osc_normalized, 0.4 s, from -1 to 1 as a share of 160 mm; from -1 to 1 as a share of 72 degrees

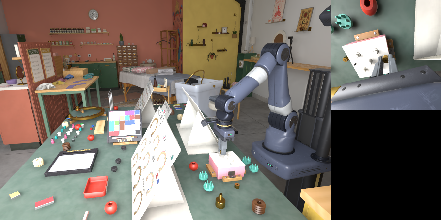R 462 105 72, 0 0 -100, -2 -100 0, 17. Base. Camera 889 854 547, -21 -93 -31, -97 23 -3

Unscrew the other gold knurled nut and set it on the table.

[0.000, 0.000, 0.000, -0.003, 0.005, 0.624, 0.99, 0.000, 0.000, 0.000]
